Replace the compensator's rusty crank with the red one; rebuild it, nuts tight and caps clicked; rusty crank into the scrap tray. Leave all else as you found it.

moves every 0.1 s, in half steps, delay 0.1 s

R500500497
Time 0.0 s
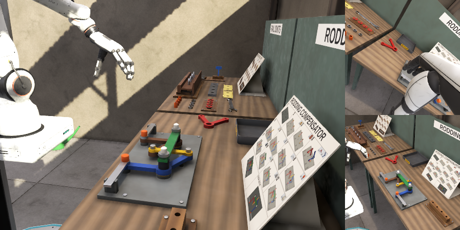C519 R430559576500600501599500485136t521485675i530648677m506649678r482650673l460647646e347469489

hold
Ri501500500m501500500r500485502l500497502
Ri503500500m502500500r501441491l502469509
Ri503500500m503500500r502416458l509424494
Rr503430425l510414454
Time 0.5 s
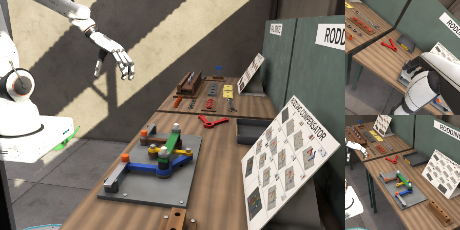C519 R430560576500600500599500485136t521485675i532648677m507649678r483607670l462626654e347469489

Rr502469440l506446436
Rr501494471l501487452
Ri501500500r501500495l500501479
Ri501498501r501500493l501501491
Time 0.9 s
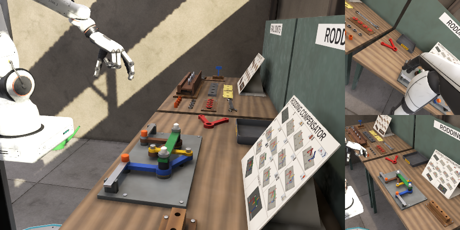C519 R430560576500600500599500485136t521484675i533648677m509649678r485556601l469555590e347469489

R500484497t500506501i500491501m500494500
R500462497t500511502i500486501m500488500
R508436491t500512501i500488500m500488500
R519416482t500513500i500490499m500488500
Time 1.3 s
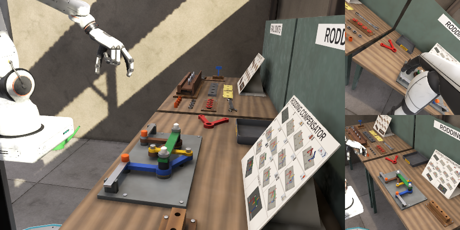C519 R431552575501600500599500485120t521495677i534634678m509638678r486557595l470555584e345469488

R538420468t500510500i500489500m500488500
R558446451t500511500i500488500m500488500
R573472438500502500500t500512500i500487500m500488500
R579488433t500510500i500488500m500488500
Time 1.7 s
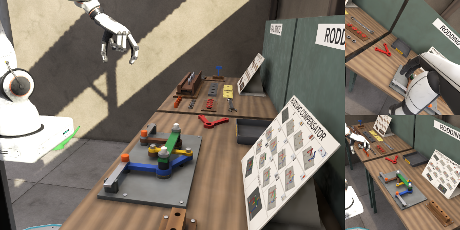C519 R440540568500600501599500485095t522507677i534622678m509625678r486557594l470555584e343469487

R581498429t500510500i500488500m500488500
R581500429499502498500t500510500i500488500m500488500
R582500430t500510500i500488500m500488500
R582502430t500510500i500488500m500488500
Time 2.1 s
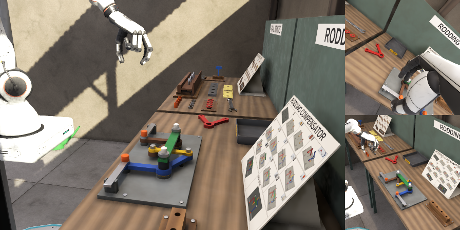C519 R458539553499600501599501484066t521520677i533606678m509610678r486557594l470555584e341469492

R581502429499502496500t500510500i500489500m500488500
R579502430499504496500t500510500i500495500m500489500
R579500430t500511500i500497500m500495500
R581500431t500504499i500496499m500498499r500501499
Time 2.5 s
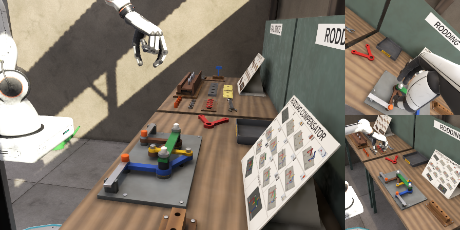C519 R476539538499600501598501483041t522532677i533594678m509595678r486557594l470555584e347468498

R581502431500502497500t501517496i499490498m500491497r500501497l500501497
R579502430t500503500i501500500m500499500r499500500l500501500
R581502429t500509498i500498499m500497499r499500499l500500499
R579500433497502497500t501517495i499494498m500493497r500500496l500501497
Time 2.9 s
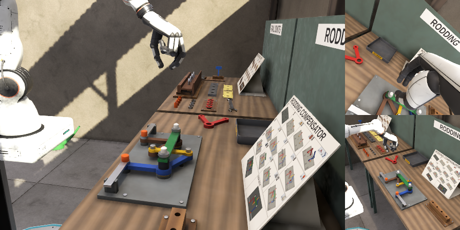C519 R494539524499600501598501482025t522543675i534590677m509590677r486557593l470556583e359468503

R570502440t499497501i500503501m500502501r500500501l500500501
R551502454t499491503r500500502
R529500473500502497500l500500502
R511500488l501500501
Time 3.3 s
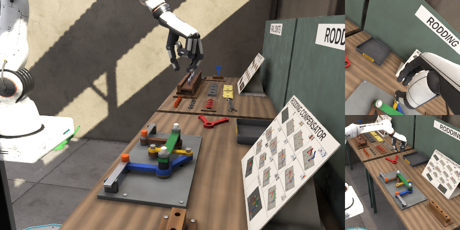C519 R507539512499600500598501481028t521543676i534592678m509592678r486557594l469556584e371469503

hold
R497500500
hold
hold
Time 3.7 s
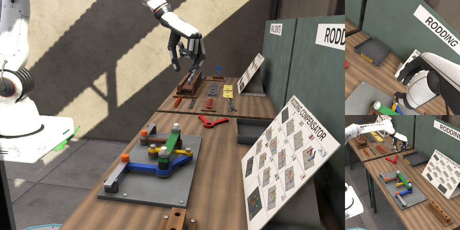C519 R508539512500600500598500481031t521540677i534593678m509593678r486557594l470556584e373470503

hold
R496496498
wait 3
R497502500
R497512500e498512501
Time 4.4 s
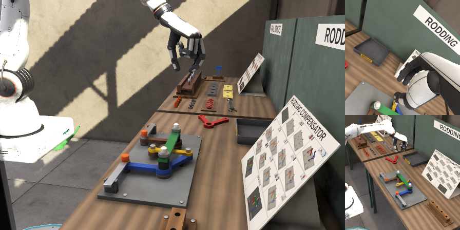C519 R508539512500600500598500481031t521540677i534593678m509593678r486557594l470556584e372469503

R497524500e498528501
R496536498e500540500
R497544497e500542500
R499550498e500542500
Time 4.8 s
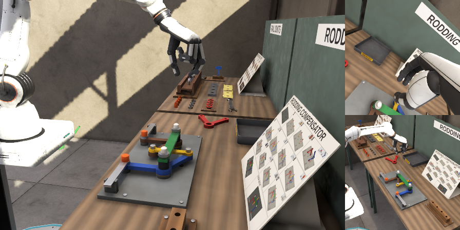C519 R508545512500600500598500481031t521540677i534593678m509593678r486557594l470556584e372475503

R497546500e500542500
R497542500e500542500
R499540498e500542500
R499538498e500540500
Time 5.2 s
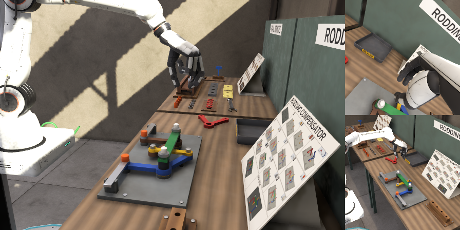C519 R508555512500600500598500481031t521540677i534593678m509593678r486557594l470556584e372484503

R496536498e498540501
R496538498e498540501
R499540498e500542500
R499540498e500542500
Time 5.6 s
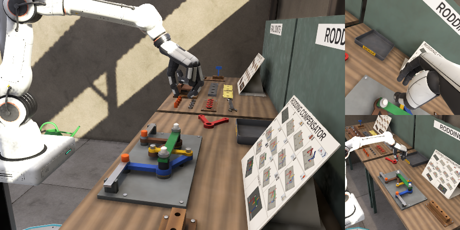C519 R508564512500600500598500481031t521540677i534593678m509593678r486557594l470556584e372493503

R499538498e500542500
R497540500e500542500
R497538500e500542500
R497532500e497542500
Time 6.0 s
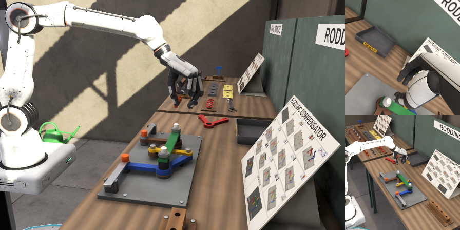C519 R508574512500600500598500481031t521540677i534593678m509593678r486557594l470556584e372502503

R499520498e497536500
hold
hold
hold
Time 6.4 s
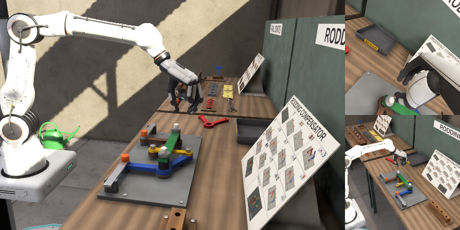C519 R508579512500600500598500481031t521540677i534593678m509593678r486557594l470556584e372509503

hold
hold
hold
B494498500
B484494500
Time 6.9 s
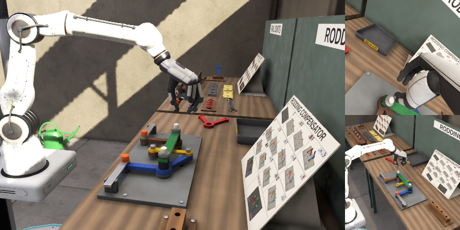C519 R508579512500600500598500481031t521540677i534593678m509593678r486557594l470556584e372509503

B480493500
B487495500
hold
hold
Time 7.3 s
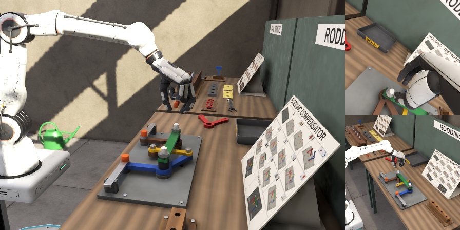C519 R501578510500600500598500481031t521540677i534593678m509593678r486557594l470556584e365509502

hold
hold
R496498498
hold
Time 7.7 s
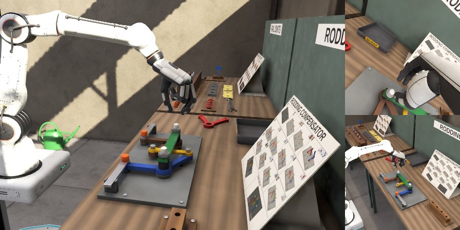C519 R501579510500600500598500481031t521540677i534593678m509593678r486557594l470556584e366509502

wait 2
R497500500
R496518501
R493538504
R494546502499500498500
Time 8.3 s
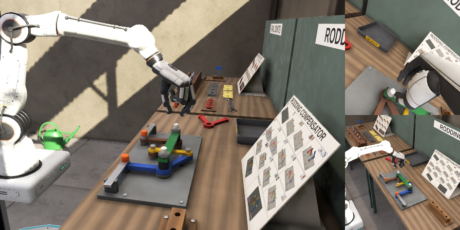C519 R501582511500600500598500481031t521540677i534593678m509593678r486557594l470556584e366509502

R497536500
R496520498
hold
hold
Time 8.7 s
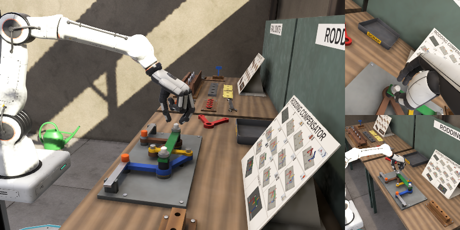C519 R501588511500600500598500481031t521540677i534593678m509593678r486557594l470556584e366509502

hold
R499516498t500504500i500497500m500497500
R500532497t500506500i500494500m500495500
R499530498t500506500
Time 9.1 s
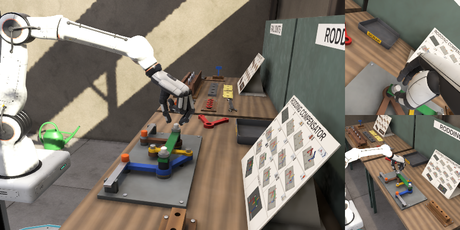C519 R501591511500600500598499481028t521542677i534591678m509591678r486557594l470556584e366509502

R499514498t500505500i500494500m500495500
Rt500504500i500494500m500495500
Rt500504500i500494500m500495500
Rt500505500i500494500m500495500
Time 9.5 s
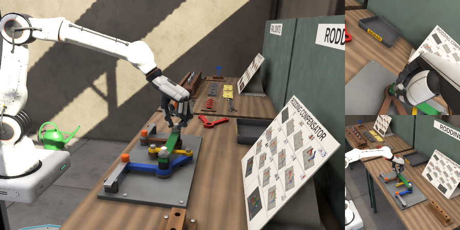C519 R501594511500600500598499481014t521549677i534583679m509584678r486557594l470556584e367509502

Rt500500499i500499500m500495500
Rt501506498i499495498m500498498
R497500500t502518494i498490496m500493496r500500496l500500497
Rt503529489i497484494m499488493l501500496
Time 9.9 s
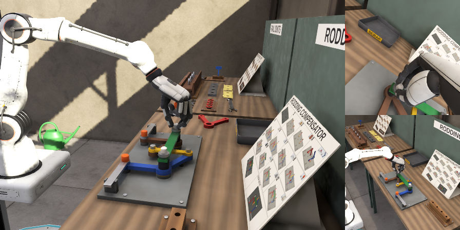C519 R501594511501600500598499481010t521550676i534582678m509582677r486557593l470556584e367509502

Rt503524491i497487495m499490495r500500496
Rt502522492m500491496r500500496l501501496
Rt502521493r500500496
R499496498r500501496l501501497
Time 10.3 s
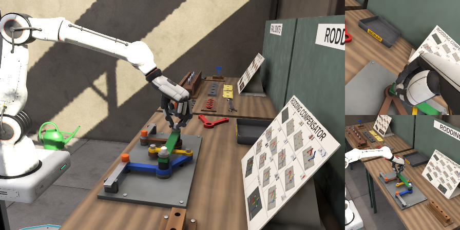C519 R501594511501600500598499481009t521551676i534582678m509581677r486557588l470557579e367509502

Rr500501496l500501497
R497492500
R497488500r500501496l500501497
R497486500t503524491i497486495m499490495l500501497
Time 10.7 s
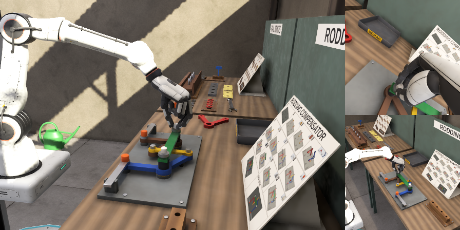C519 R501594511500600500598500481009t521551676i534581678m509582677r486558583l470558575e367509502

R499484498t503527489i497485494m499488494r499501497
R499480498t504530488i496483493m499486493r499502498l500501498
R497488500t503527490i496485494m499488494
R497494500t503520493i497488496m500491496r500502498
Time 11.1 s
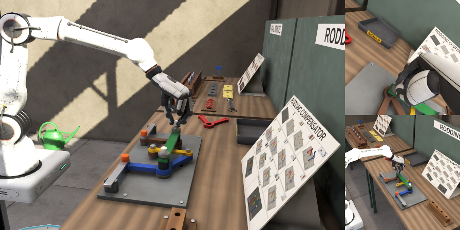C519 R501591511501600500598499481008t521552676i534581678m509581677r486559580l469559572e366509502

R499492498r500502499
R499488498m500491496
R499486498t502520493
R497484500
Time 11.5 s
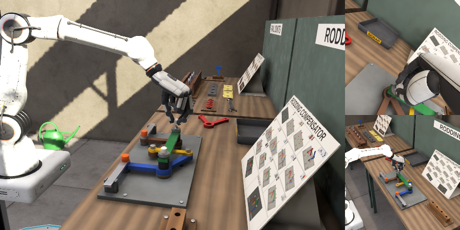C519 R501589511501600500598499481008t522552676i534582678m509582677r486561579l469560572e366509502

R496484498
hold
R499496498
hold
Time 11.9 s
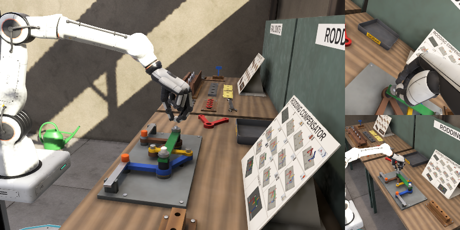C519 R501587511501600500598499481008t522552676i534582678m509582677r486561579l469560572e366509502

hold
R480498496t502518494m499492496
R458498491t501515495i497489496m500493497
R430496486t501512497i498491497m500495498
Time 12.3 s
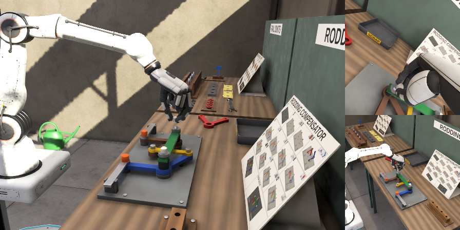C519 R498587510500600500598499481008t522552676i534581678m508581677r486561579l469560572e364509502

R412496483t501511497i498492497
R405496481m500496498
R405502481m500495498
R408514481t502513496i498492497
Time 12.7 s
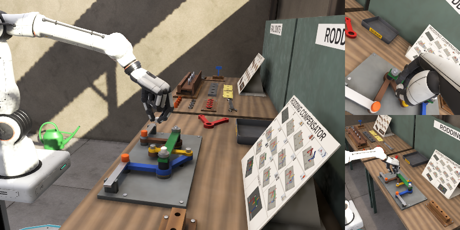C519 R480587507502600500598498481009t521551676i534581678m509582677r486561579l469560572e347507500

R416530482
R441552487
R468572493t502512497
R486588496t501510497i498493498m500496498
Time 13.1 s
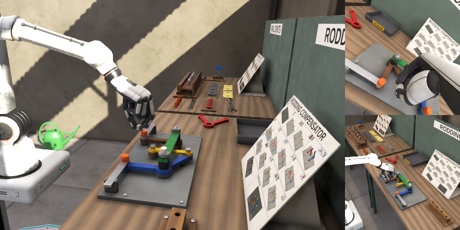C519 R465596503502600500598498481009t521551676i534581678m509582678r486561579l469560572e331509499

R494592500501500502500t501508498i498494498m500497499
R497570500
R499544498t501510497i498493497m500496498
R500518497t502511497i499492498
